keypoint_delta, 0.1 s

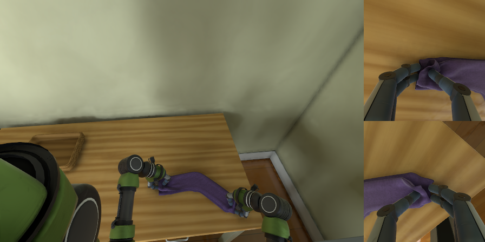R 233 804 235, -8 99 7, 71 11 -69, 18, tips 0 -17 145, 12 17 146, -12 19 146. L -103 803 335, 11 99 2, 97 -11 20, 16, tips 0 17 146, 12 -16 146, -12 -17 146. Base. Head 21 47. Camera 1566, 0 73 68, 100 0 0

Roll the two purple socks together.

R499504500501499500491498510t500504500i500496501m500497501 L501504501496499497514498500t500494499i500504500m500504500 B500500500 E500501
